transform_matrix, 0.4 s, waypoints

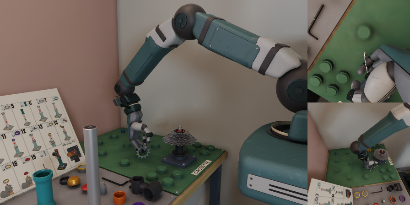R 509 -29 77, -90 9 -43, 43 -4 -90, 7, tips 18 31 107, 18 64 108, 6 43 74. Base. Camera 4 632 405, 58 -79 -20, -81 -59 -1
matrix: 0.098 0.425 -0.900 0.509 0.995 -0.042 0.088 -0.029 0.000 -0.904 -0.427 0.077; gripper: 0.007; thumb: 0.018 0.031 0.107; index: 0.018 0.064 0.108; middle: 0.006 0.043 0.074
base: 0.000 0.000 0.000

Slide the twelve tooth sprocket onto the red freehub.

matrix: 0.097 0.807 -0.582 0.515 0.995 -0.077 0.058 -0.029 0.002 -0.585 -0.811 0.109; index: 0.017 0.063 0.108
